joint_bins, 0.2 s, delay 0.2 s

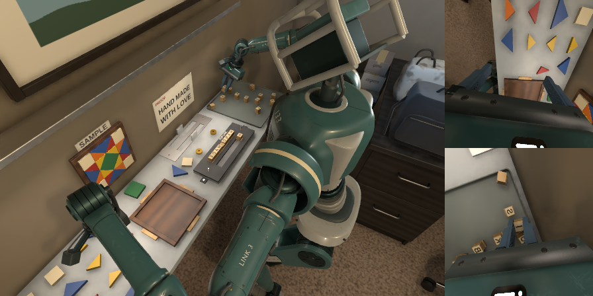R joints 103 66 -117 91 -78 55 -62, 522 -364 66, 28 23 -93, 96 -17 25, 17. L joints 97 95 -85 109 -87 101 -84, 335 484 164, 1 0 -100, 99 -16 1, 110. Torso joints 336. Base. Camera -19 585 802, 35 -59 -73, -87 -50 -1

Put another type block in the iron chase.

134 128 126 157 124 136 153 21 128 128 128 128 128 128 128 255 128 128 128 128
